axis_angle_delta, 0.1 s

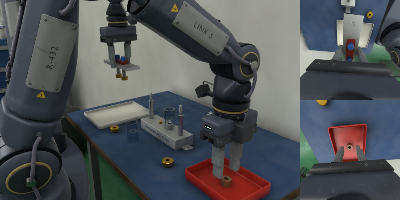R 439 -260 43, 0 0 -100, 98 22 0, 38. L 345 220 183, 0 0 -100, -98 -22 0, 43. Base. Camera 130 -674 367, 31 89 -33, 94 -34 -3

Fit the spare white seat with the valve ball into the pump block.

right position: 1.5 2.8 1.7
left position: 0.0 0.0 0.1; gripper: 2.5
